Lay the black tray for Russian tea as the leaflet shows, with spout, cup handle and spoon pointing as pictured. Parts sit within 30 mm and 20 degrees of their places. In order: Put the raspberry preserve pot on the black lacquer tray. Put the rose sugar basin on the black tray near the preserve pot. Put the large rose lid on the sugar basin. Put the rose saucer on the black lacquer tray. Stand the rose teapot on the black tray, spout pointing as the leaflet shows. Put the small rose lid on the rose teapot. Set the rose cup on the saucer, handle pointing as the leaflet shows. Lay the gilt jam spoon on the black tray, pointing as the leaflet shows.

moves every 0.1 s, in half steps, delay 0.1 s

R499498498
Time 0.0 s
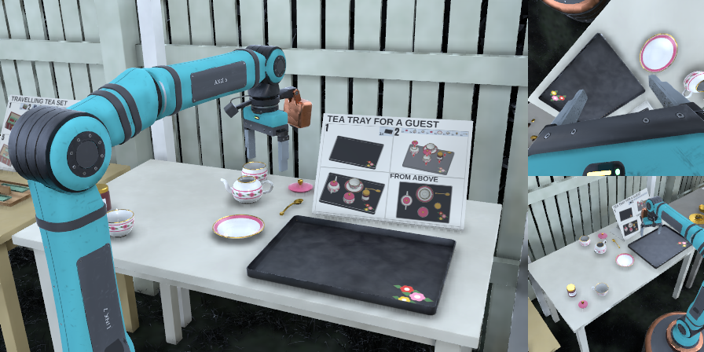C522 R502626572500600500438500579110

R486500508500496500500
R465502523500492500497
R435506542500484500500
R410508562500476500495
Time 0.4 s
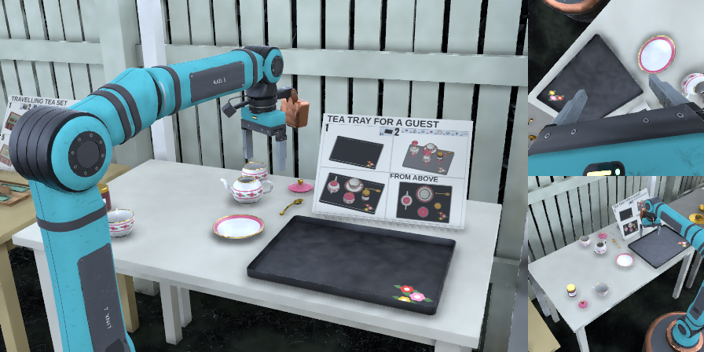C522 R499626574500600500437500577110

R391510574500472500500
R381512583500468500500
R377512585501468502500
R375512585502468501494
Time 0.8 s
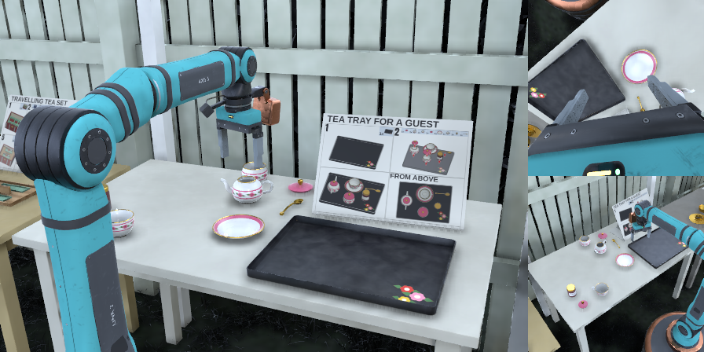C522 R481628587501600499425501566105

R375512585502468501500
R375512585502468501500
R375514585501468502500
R375512585501468502496
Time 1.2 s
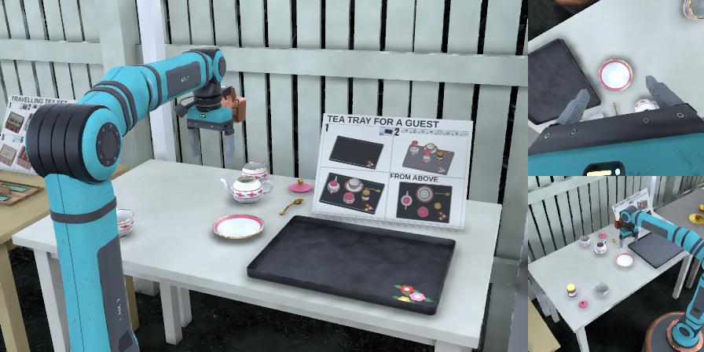C522 R463631600501600500415501552100

R375512585501468502500
R375512585501468502500
R375512585501468502500
R375512585501468502496
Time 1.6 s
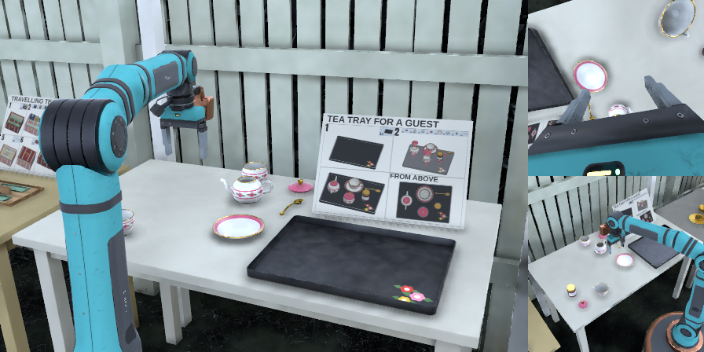C522 R444633614501600500407501537096

R375512585501468502500
R375512585501466502500
R376512587501466502500
R376514587501468502496
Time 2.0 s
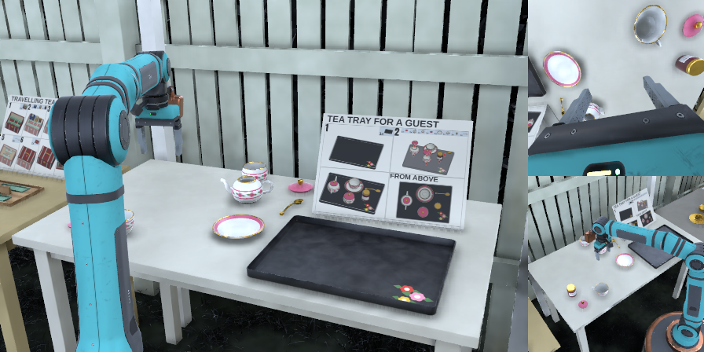C522 R427635626501600499403501522092

R375514585502468501500
R375514585502468501500
R377516585502468501500
R377520585501468502496
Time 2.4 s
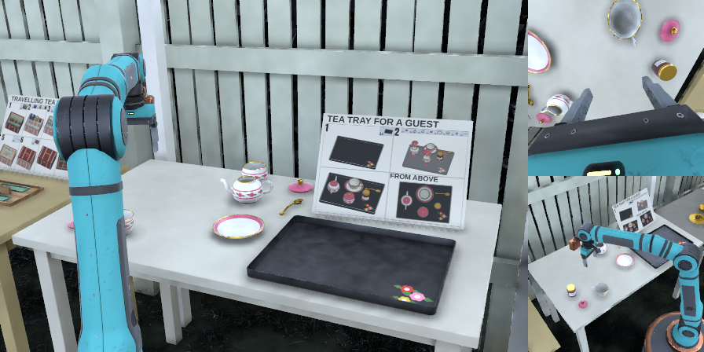C522 R409637639501600500400501505088

R381532583501468502500
R384546580500468500500
R396568571500468500500
R411588560500468500500
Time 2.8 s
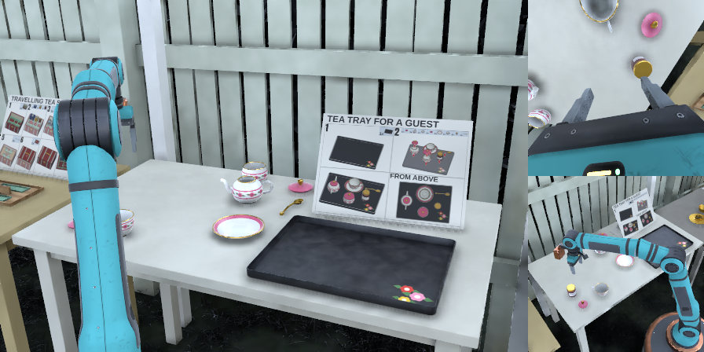C522 R389644654501600500401501486084

R435596542501470502500
R460592527501476502500
R478568511501482502500
hold
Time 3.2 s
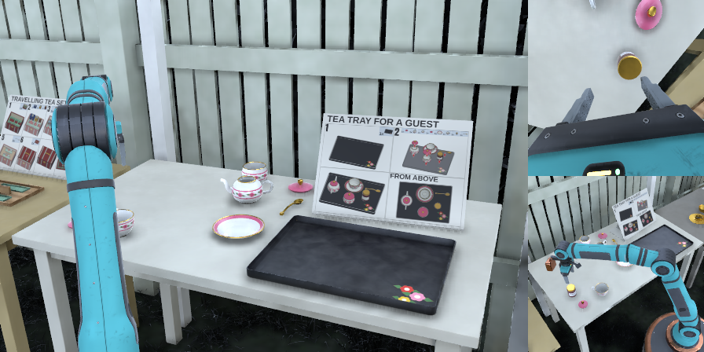C522 R380658659500600499404500472084

R498516499
hold
hold
R499498498
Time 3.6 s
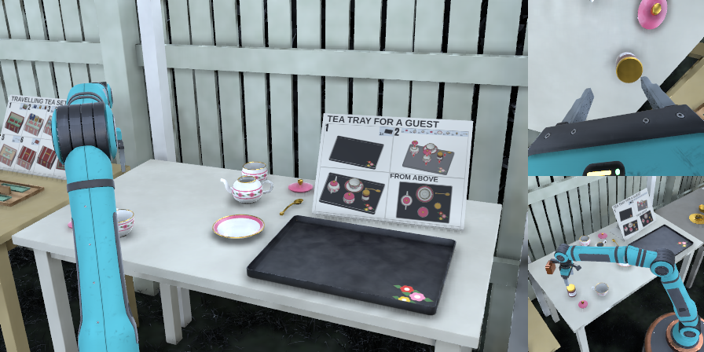C522 R380661660500600500405500470084

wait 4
R499494496
hold
R501492496
R501494496
hold
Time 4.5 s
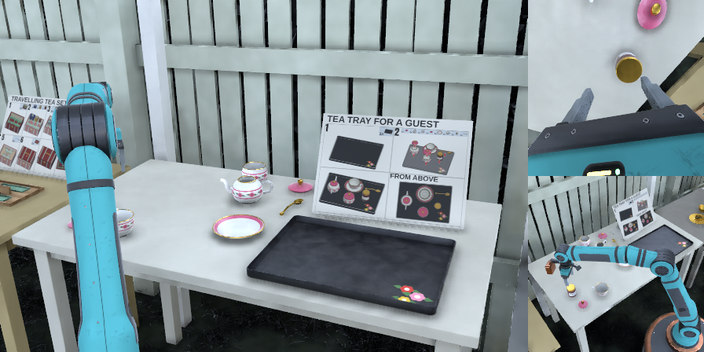C522 R380660659500600500405500470084

hold
hold
R484500488502492499500
R470504478502482499500
R460520470500478500500
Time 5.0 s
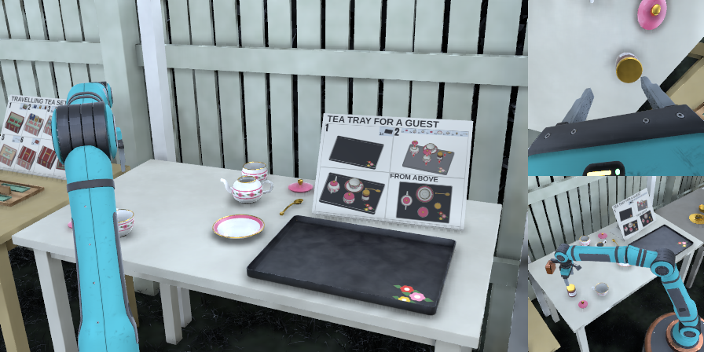C522 R379660659500600500405500469084

R460540470500480500500
R471560479
R483568486
R494560493
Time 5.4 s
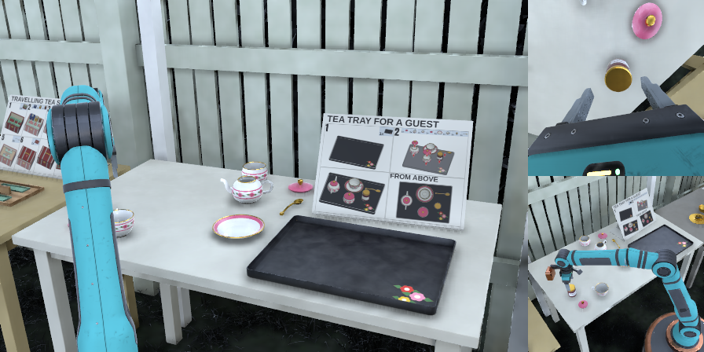C522 R374667655500600500409500460084

R497546497500498500500
R499528496
hold
hold
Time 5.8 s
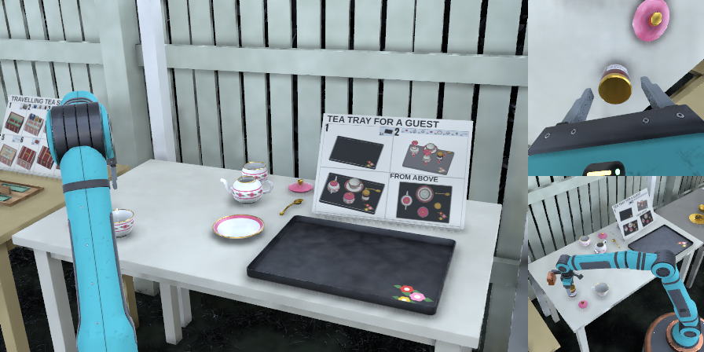C522 R373674655500600500409500459084

R499498498500500500464
hold
hold
hold
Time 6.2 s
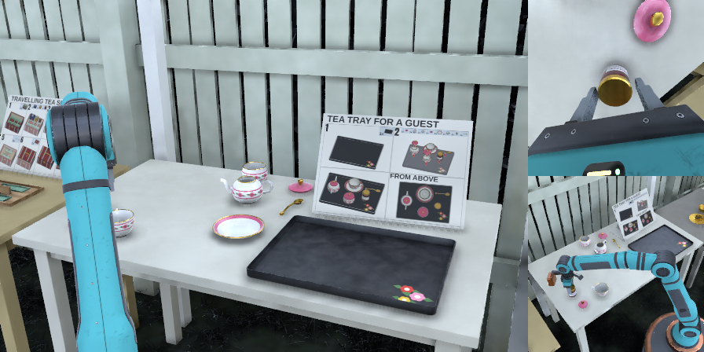C522 R373675655500600500409500459055

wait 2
R505472496
R517446493
R551426483
R587420470
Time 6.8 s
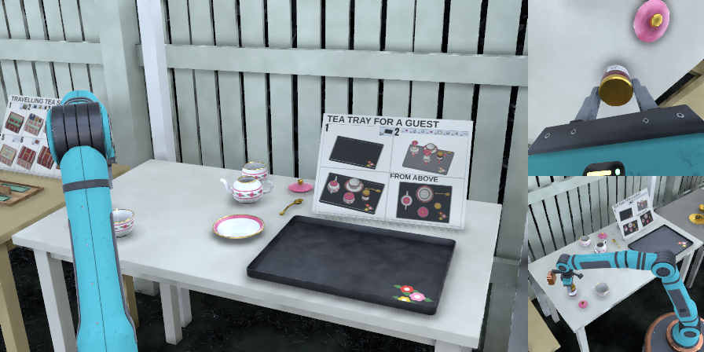C522 R375670654500600500409500459055

R620436462
R637454457
R647474454
R651484453
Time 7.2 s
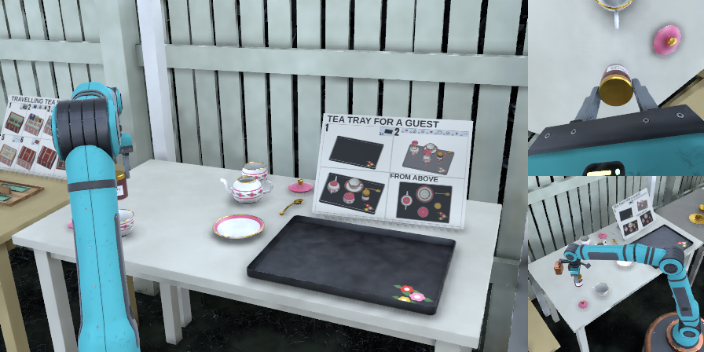C522 R394662649500600500409500459055

R653490452
R653492452
R652494451
R652496449
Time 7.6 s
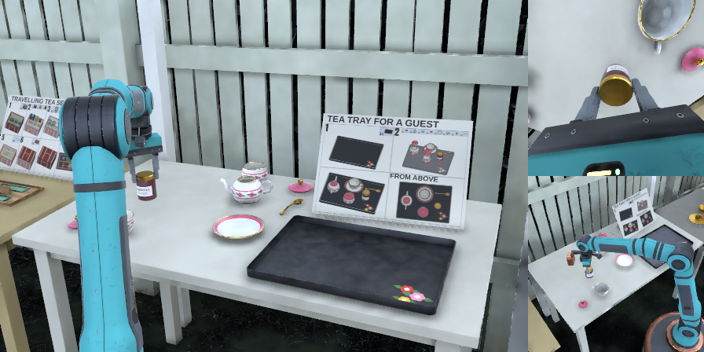C522 R415661643500600500409500459055

R651496447
R651496447
R649494445
R648496443
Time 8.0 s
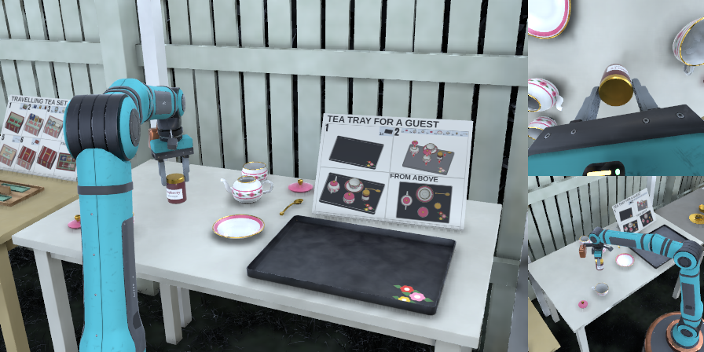C522 R441661634500600500409500459055

R647496440
R648496435
R647496433
R647496431
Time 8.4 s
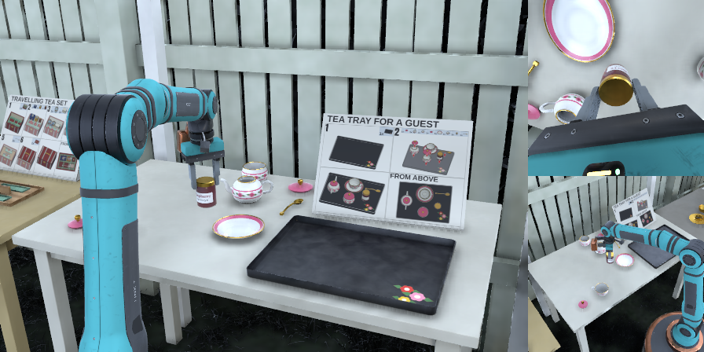C522 R463661625500600500409500459055

R643496428
R643494426
R640494423500502500500
R639496421
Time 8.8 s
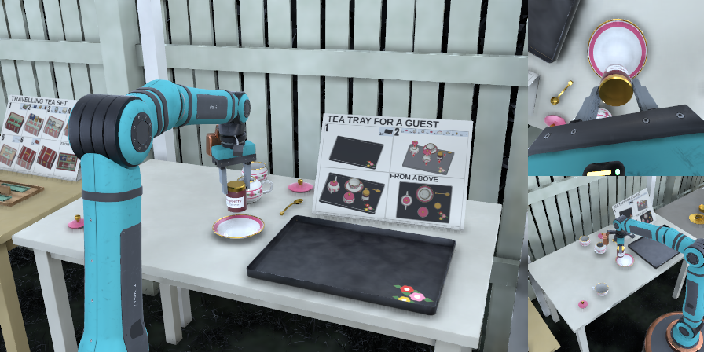C522 R485661614500600500409500459055

R638496417
R638496415
R634496412
R633496408
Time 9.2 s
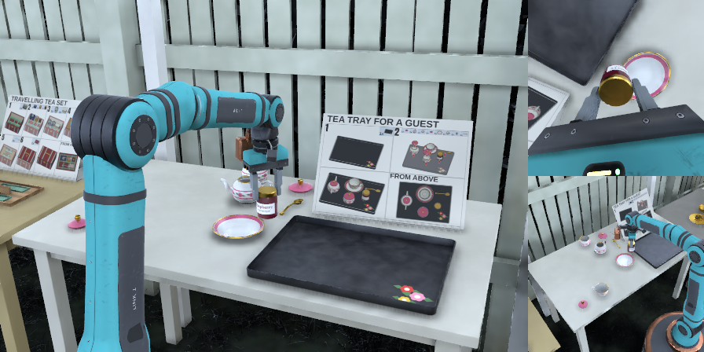C522 R506661602499600500409499459055

R630496405
R629496401
R627496400
R624496396499500498500
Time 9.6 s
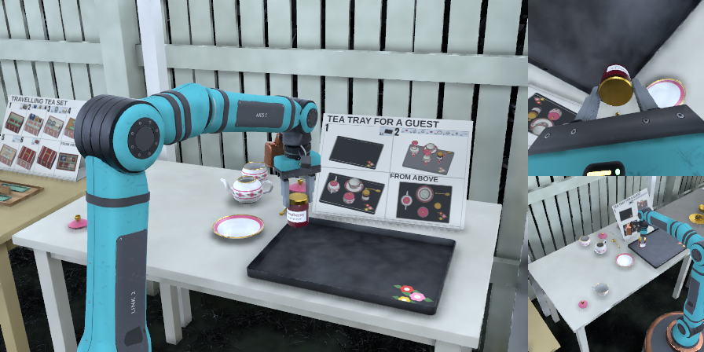C522 R525661588499600500409499459055

R622496397
R621496395
R621496395
R622498393
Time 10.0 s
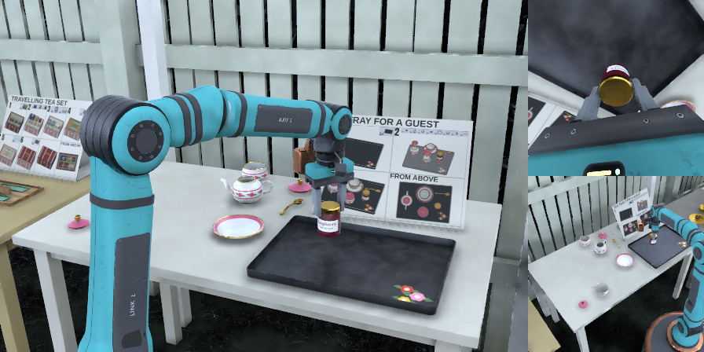C522 R543661572499600500409500459055

R621500393
R621502393
R619510396
R616522399
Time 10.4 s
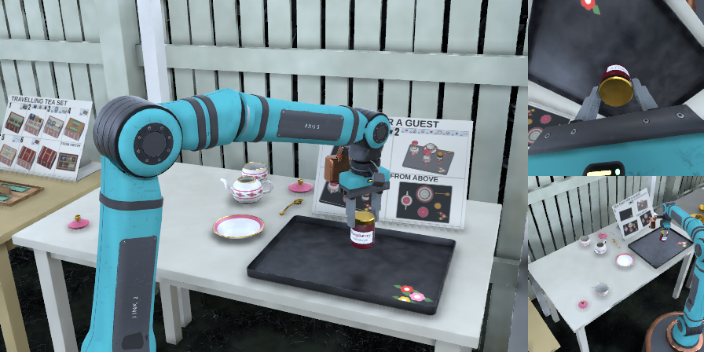C522 R562662556500600500409500459055

R602542413
R580556432
R550558456
R525550478
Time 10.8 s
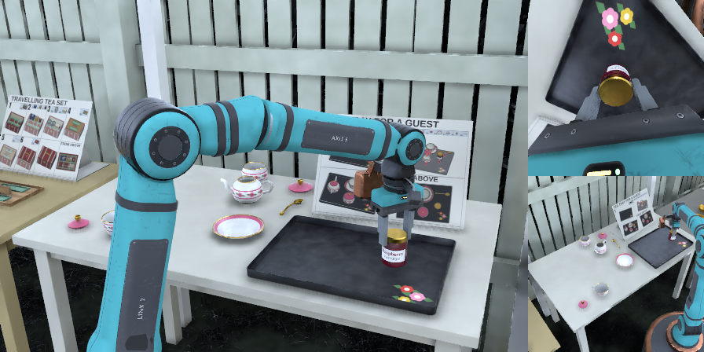C522 R575669544499600500409500459055

R508530491
R501516498499500498523
hold
hold
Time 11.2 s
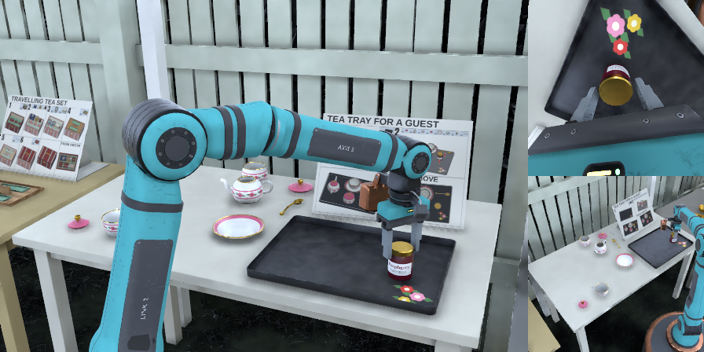C522 R577673543500600500409500459078

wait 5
R496498501
hold
hold
R497470503500502500500
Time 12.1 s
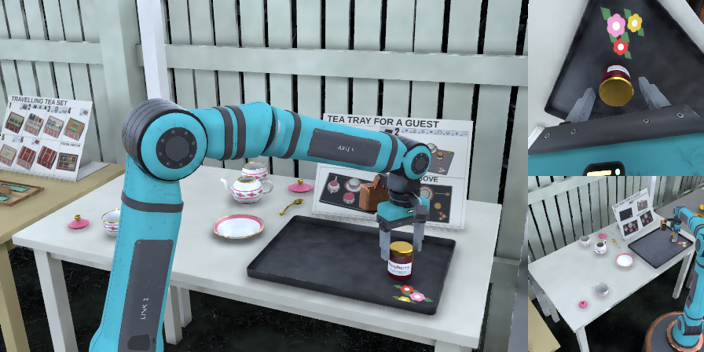C522 R577674544500600500409500459078

R492440509500502500503
R477408528500504500500
R459396552500506500500
R439404581
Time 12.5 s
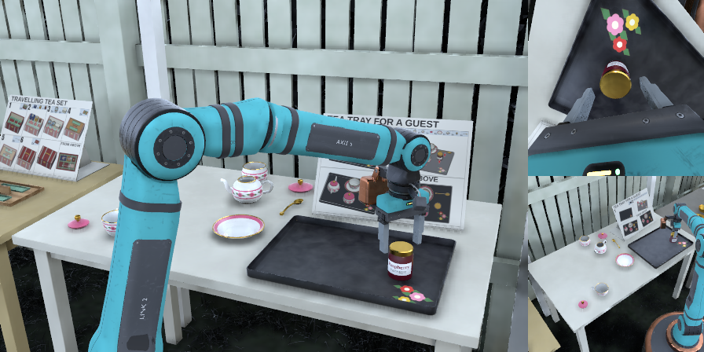C522 R576667545500600500408500460081

R422426603500506500504
R411452616500506500500
R405472624502506499500
R404484627502506501500
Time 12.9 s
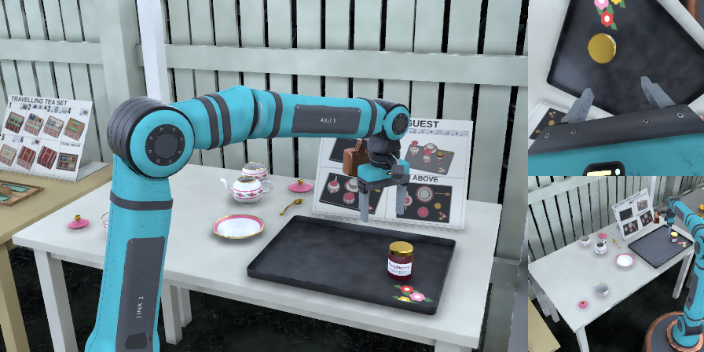C522 R564654561501600499407500464085

R403492629502506501505
R403496629501506502500
R403498631500506500500
R406498632500508500500
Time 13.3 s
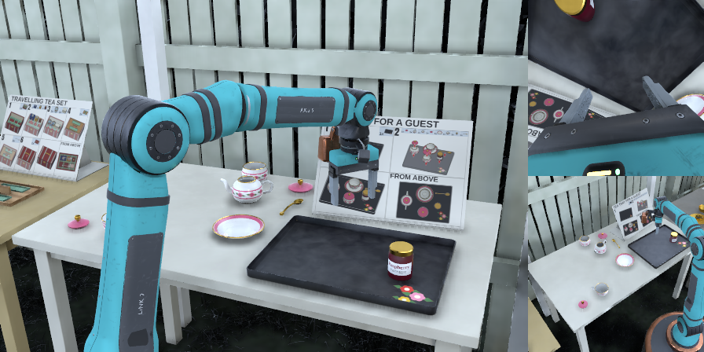C522 R550653580500600500406500467090

R408498634502508499504
R411498635502506501500
R413498634502506501500
R416500638502506501500
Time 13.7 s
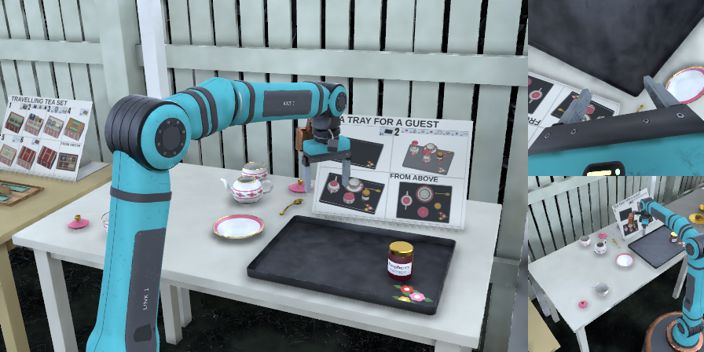C522 R536653601501600500404501470094

R418500637502506501504
R421500640501506502500
R423498640501506502500
R426498643500506500500
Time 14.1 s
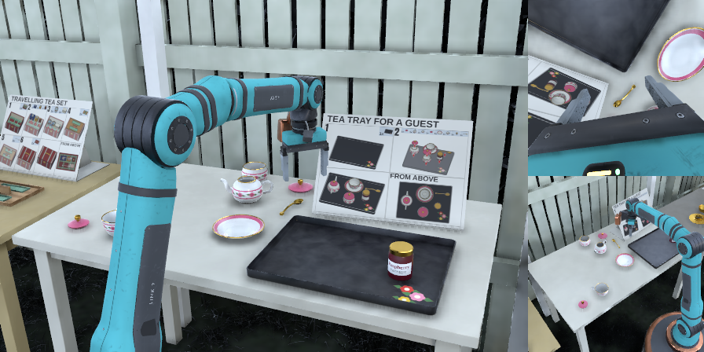C522 R524653622500600500404500473098

R428498643502506499504
R432498643502506499500
R435498645502506501503
R437498646502506501500
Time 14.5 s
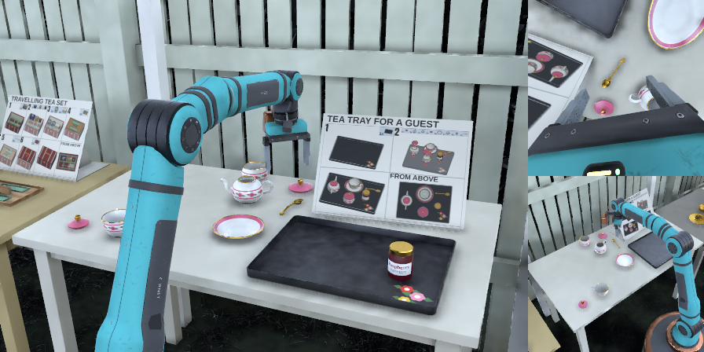C522 R513653644501600500403501477105

R440498647502506501500
R441498647500508500500
R441500647500508500504
R441504647
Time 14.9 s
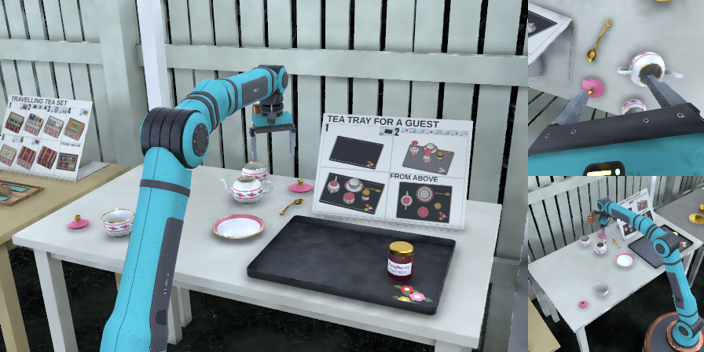C522 R504653667500600500402500480109

R443512646502506499500
R446528641502506499500
R450544632502506501500
R461560601501506502500
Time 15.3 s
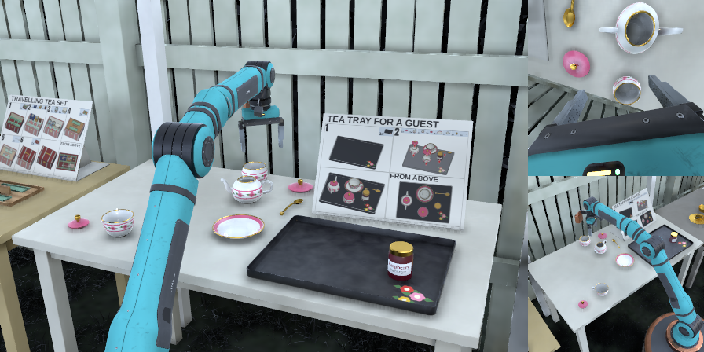C522 R496655690501600500401501484109

R474564566
R485548534
R493526512
hold
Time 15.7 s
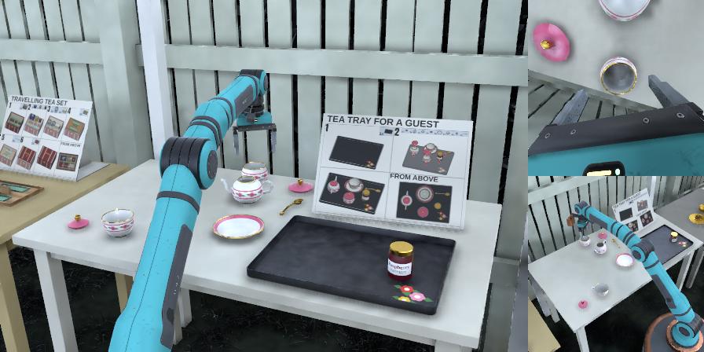C522 R491664701500600500401500486109

hold
hold
hold
hold
hold
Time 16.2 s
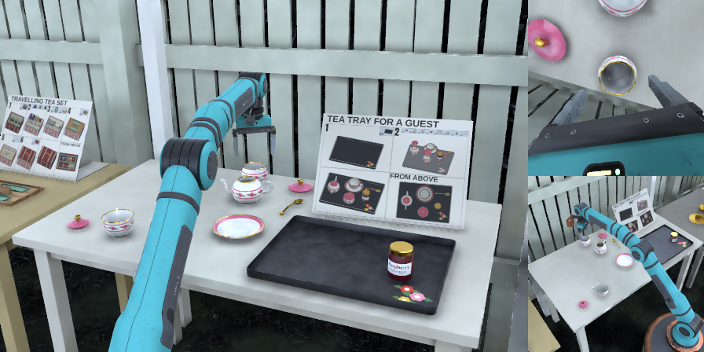C522 R491665701500600500401500486109

hold
R501496496
hold
hold
R501496496
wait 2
R494514500
R488534503
R488558503
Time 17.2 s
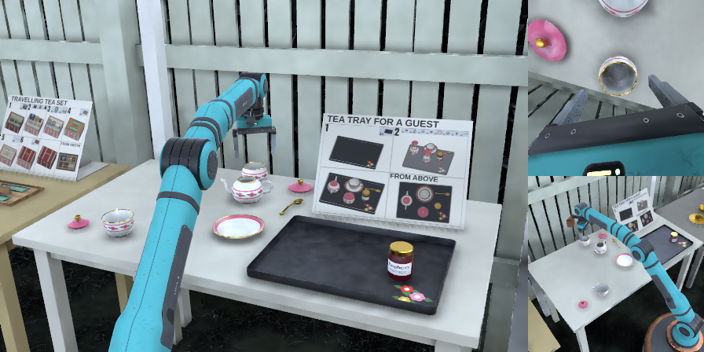C522 R491667701500600500401500486109

R492568502
R498562499
R499548496
R499530496
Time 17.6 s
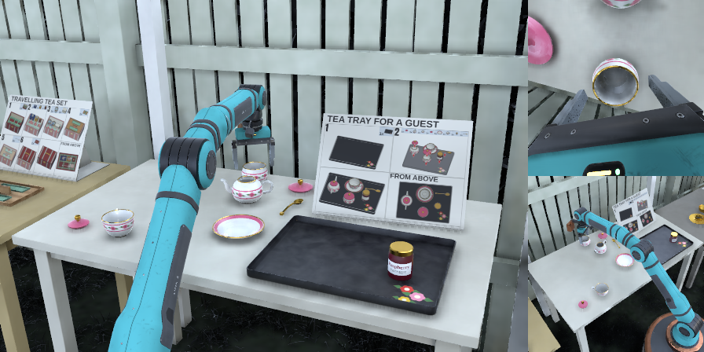C522 R490676702500600500401500486109

hold
hold
R499498498502500499470
hold
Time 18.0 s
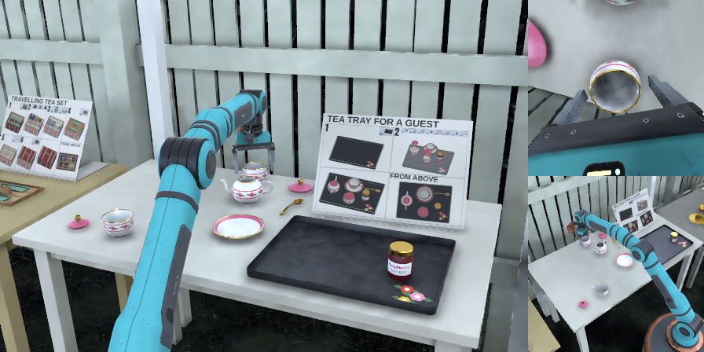C522 R490680702500600500401500486108

hold
hold
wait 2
R499468498
R501438496
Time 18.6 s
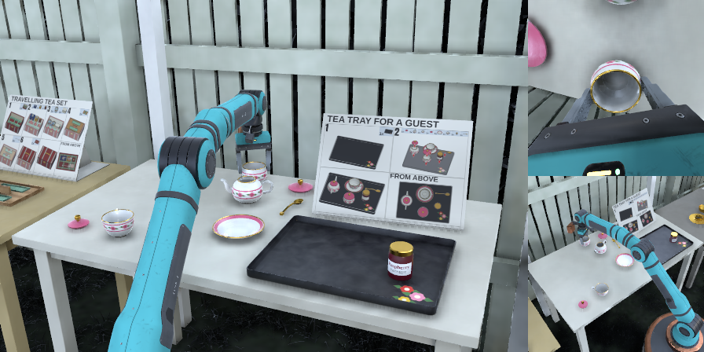C522 R490680702500600500401500486083

R503398489
R505372475
R515366452
R524374426
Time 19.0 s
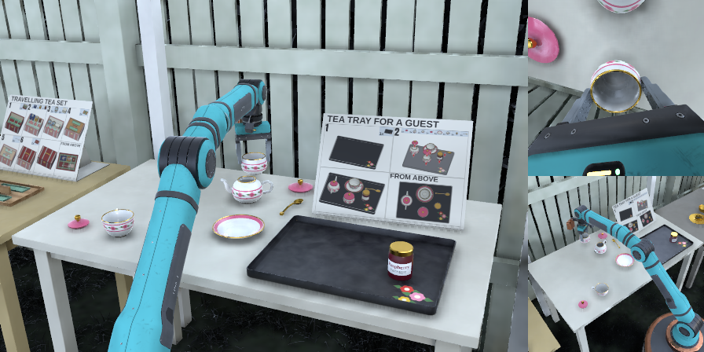C522 R491666700500600501401500486084

R534396396
R541422377
R544450362
R546470355
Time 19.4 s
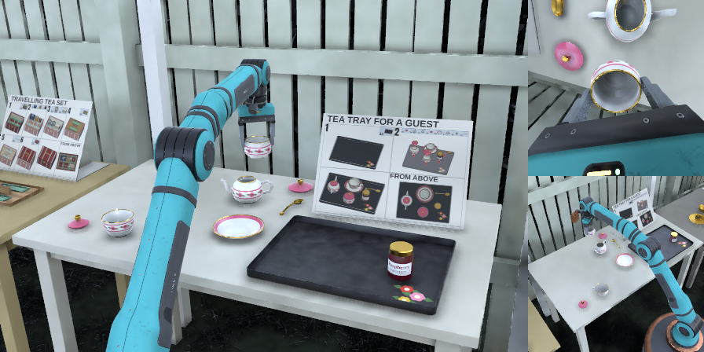C522 R496651685500600501401500486083

R549484350
R547490350
R549494350
R549494350
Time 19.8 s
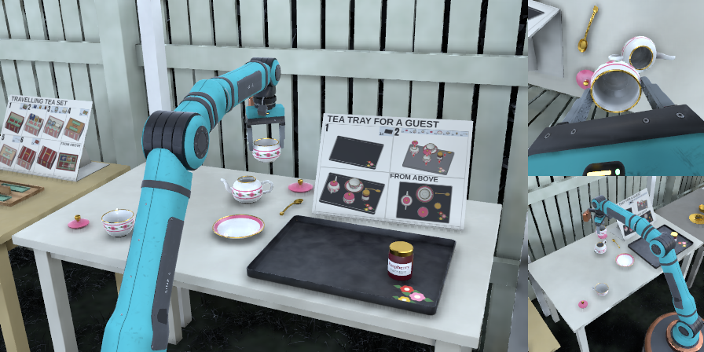C522 R502649666500600501401500486083

R549496350
R549494348
R549496348
R549496348
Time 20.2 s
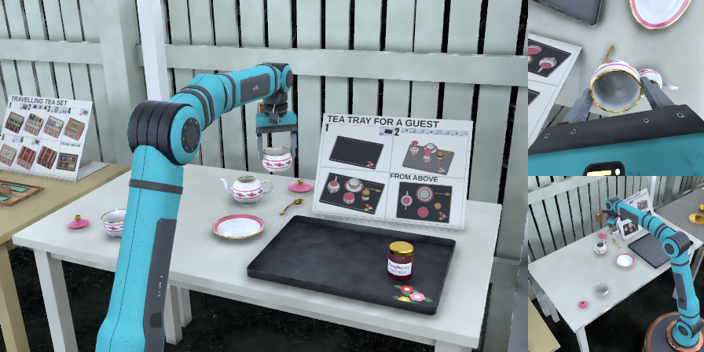C522 R511649641500600501401500486083

R549496350
R549496350
R549494350
R549496350
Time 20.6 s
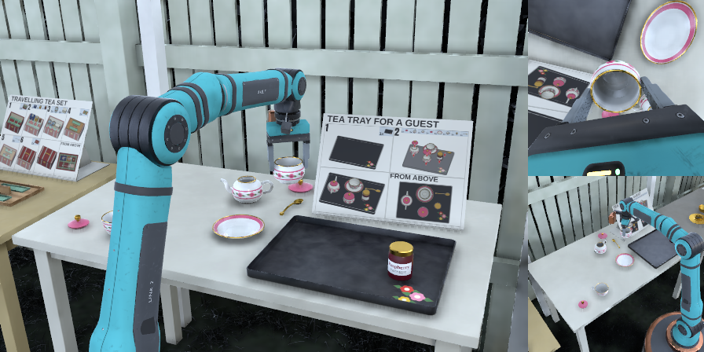C522 R518649618500600501401500486083

R549496350
R549496350
R549496350
R549496350
